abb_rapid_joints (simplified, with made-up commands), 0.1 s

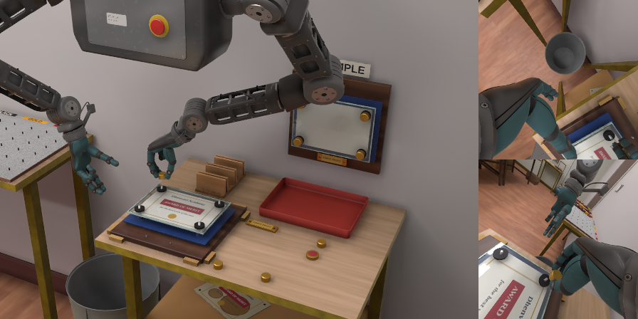R joints 41 18 -113 102 17 -37 24, 157 100 106, 0 0 -100, 1 100 0, 16, tips 16 30 124, 24 62 125, 6 61 125, -10 44 55. L joints -58 44 -7 115 50 -42 97, 89 241 94, 0 -87 -50, 0 -50 87, 96, tips 15 12 123, 24 -106 124, 6 -106 125, -10 -41 66. Torso joints 611. Base. Camera -1231 -764 1025, 80 36 -47, 42 -91 1
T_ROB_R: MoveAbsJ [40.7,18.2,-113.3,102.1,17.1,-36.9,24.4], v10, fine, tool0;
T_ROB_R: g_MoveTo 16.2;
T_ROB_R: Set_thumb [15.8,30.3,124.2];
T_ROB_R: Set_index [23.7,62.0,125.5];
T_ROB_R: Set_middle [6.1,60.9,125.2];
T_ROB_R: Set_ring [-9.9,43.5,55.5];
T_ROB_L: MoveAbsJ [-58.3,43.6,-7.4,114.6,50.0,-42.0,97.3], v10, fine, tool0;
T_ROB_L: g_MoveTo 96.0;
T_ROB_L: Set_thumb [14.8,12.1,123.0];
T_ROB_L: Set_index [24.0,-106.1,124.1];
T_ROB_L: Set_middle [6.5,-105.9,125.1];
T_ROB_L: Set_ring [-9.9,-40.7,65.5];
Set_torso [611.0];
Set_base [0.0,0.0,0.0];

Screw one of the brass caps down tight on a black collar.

T_ROB_R: MoveAbsJ [39.7,18.6,-113.2,101.2,16.0,-34.8,24.4], v40, fine, tool0;
T_ROB_R: g_MoveTo 1.7;
T_ROB_R: Set_thumb [16.8,42.3,121.2];
T_ROB_R: Set_index [22.4,54.7,123.4];
T_ROB_R: Set_middle [6.1,54.9,123.2];
T_ROB_R: Set_ring [-9.9,43.5,55.4];
T_ROB_L: Set_index [24.0,-106.3,124.6];
T_ROB_L: Set_middle [6.4,-106.0,124.7];
T_ROB_L: Set_ring [-9.9,-40.5,65.0];
Set_base [0.0,0.1,0.0];
